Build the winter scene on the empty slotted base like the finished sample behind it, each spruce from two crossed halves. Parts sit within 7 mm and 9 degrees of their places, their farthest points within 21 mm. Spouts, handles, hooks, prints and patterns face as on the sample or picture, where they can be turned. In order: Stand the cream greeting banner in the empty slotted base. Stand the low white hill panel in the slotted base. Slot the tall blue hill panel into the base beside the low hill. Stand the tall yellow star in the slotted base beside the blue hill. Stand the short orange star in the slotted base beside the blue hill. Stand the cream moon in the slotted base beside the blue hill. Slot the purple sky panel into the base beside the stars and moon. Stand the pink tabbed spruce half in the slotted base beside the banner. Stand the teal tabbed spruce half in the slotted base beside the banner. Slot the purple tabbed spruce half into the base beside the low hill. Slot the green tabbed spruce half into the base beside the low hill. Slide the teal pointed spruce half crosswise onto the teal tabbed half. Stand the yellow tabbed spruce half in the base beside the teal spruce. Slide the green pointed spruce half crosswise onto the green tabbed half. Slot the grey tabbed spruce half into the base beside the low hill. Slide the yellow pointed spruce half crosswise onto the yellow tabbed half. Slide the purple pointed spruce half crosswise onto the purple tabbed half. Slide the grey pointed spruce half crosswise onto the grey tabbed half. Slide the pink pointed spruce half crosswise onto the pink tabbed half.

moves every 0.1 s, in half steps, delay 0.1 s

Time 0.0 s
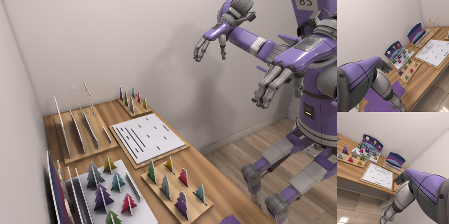C531 R547558459500600500404500472096t515488623i521606624m504606625r487607622e577541535 L566551358500600500596500529096t515512623i521394624m504394625r487393622e635538315

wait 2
Li501500500r500511501
Li502500500m501500500r500542494
Li502500500m502500500r502564467
Lr503552448
Lr502524455
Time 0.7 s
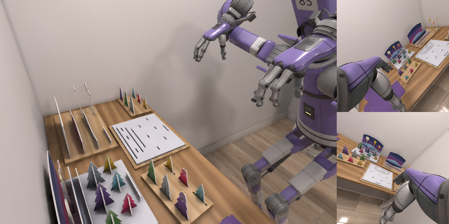C531 R547558459500600500404500472096t515488623i521606624m504606625r487607622e577541535 L566551358500600500596500529096t515512623i523395624m505394625r488449603e635538315

Lr501503476
Lr500500492
Lr500499496
hold
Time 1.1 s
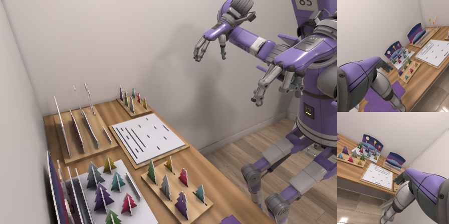C531 R547558459500600500404500472096t515488623i521606624m504606625r487607622e577541535 L566551358500600500596500529096t515512623i523394624m506394625r490460568e635538315

Ri501500500r500489501
Ri502500500m501500500r500458494
Rm502500500r502437467
Rm502500500r503449447
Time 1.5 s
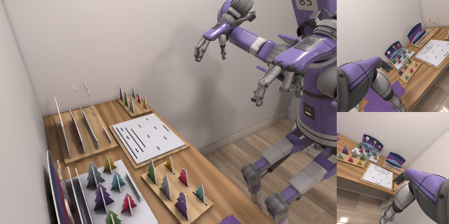C531 R547558459500600500404500472096t515488623i523605624m505606625r488563614e577541535 L566551358500600500596500529096t515512623i523394624m506394625r490459566e635538315

Ri501500500r502477457
Rr501496479
Rr500499493
Rr500500495
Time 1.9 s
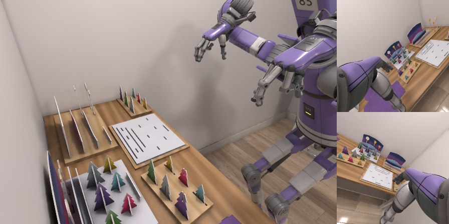C531 R547558459500600500404500472096t515488623i524605624m506606625r490540570e577541535 L566551358500600500596500529096t515512623i523394624m506394625r490459566e635538315

hold
R500502500 L500502500
Rr500500499e502494503 Le503496498
hold
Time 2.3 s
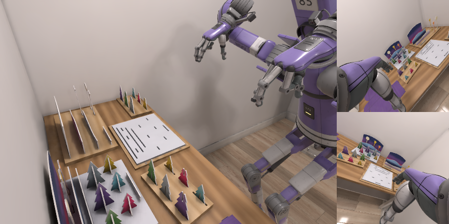C531 R547558459500600500404500471096t515488623i524605624m506606625r490540567e577541535 L566551358500600500596500529096t515512623i523394624m506394625r490459566e636537315

Re505488506 Le508488497
Re508486507 Le508486497
Re509482508 L500500500e510482497
R500504500e508484507 Le509484496
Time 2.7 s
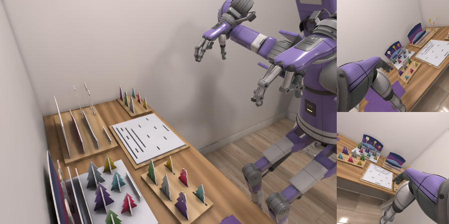C531 R547558459500600500404500472096t515488623i524605624m506606625r490540566e579538536 L566551358500600500596500529096t515512623i523394624m506394625r490459566e637534315

Re508480507 Le509480496
Re509476508 Le512476496
Re509476508 Le512476496
Re510474510 L500504500e512474496
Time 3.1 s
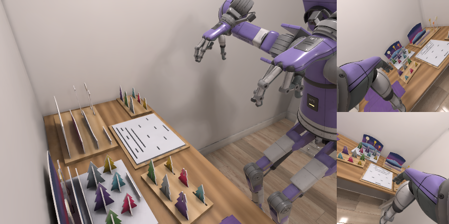C531 R547558459500600500404500472096t515488623i524605624m506606625r490540566e580533538 L566551358500600500596500529096t515512623i523394624m506394625r490459566e639530314

R500502500e512470509 Le513470498
Re512470509 Le513470498
Re510468507 Le513470498
Re512464506 Le514466499
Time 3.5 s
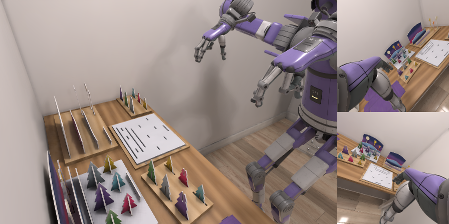C531 R547558459500600500404500472096t515488623i524605624m506606625r490540566e583527539 L566551358500600500596500529096t515512623i523394624m506394625r490459566e642523314

R500502500e512466506 Le513466501
Re511468504 Le511468502
Re512470503 Le510470500
Re511466502 Le512468503
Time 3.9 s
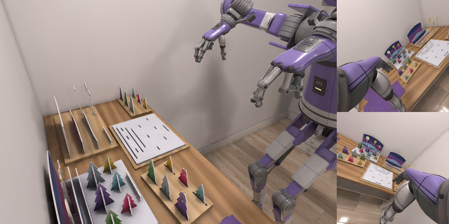C531 R547558459500600500404500471096t515488623i524605624m506606625r490540566e585520540 L566551358500600500596500529096t515512623i523394624m506394625r490459566e645517314

Re512460503 L500498500e514462505
R500500500e513462501 Le512464506
Re510470500 Le509470506
R500498500e509476498 L500498500e509474506
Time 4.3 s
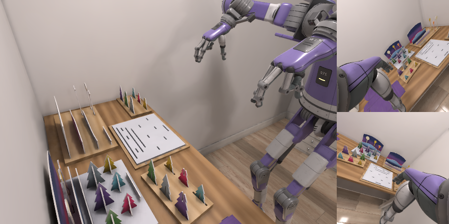C531 R547558459500600500404500472096t515488623i524605624m506606625r490540566e587512541 L566551358500600500596500529096t515512623i523394624m506394625r490459566e647509315

Re507482500 Le505484504
R500494500e507482500 L500494500e505482504
Re504488499 Le504488502
R500494500 L500492500
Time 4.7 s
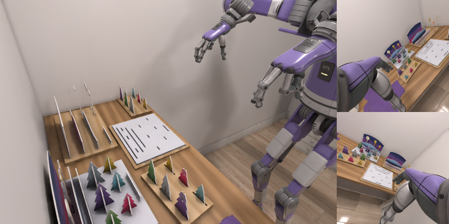C531 R547558459500600500404500472096t515488623i524605624m506606625r490540566e588509540 L566551358500600500596500529096t515512623i523394624m506394625r490459566e648506316

hold
hold
L500496500
hold
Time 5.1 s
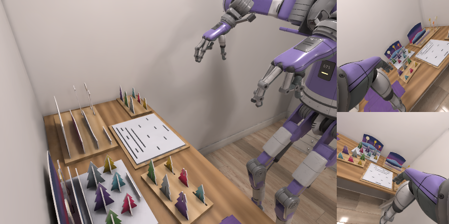C531 R547558459500600500404500472096t515488623i524605624m506606625r490540566e588509540 L567551358500600500596500529096t515512623i523394624m506394625r490459566e648506316

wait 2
B506498503
B515493509
B527488516
B538484521
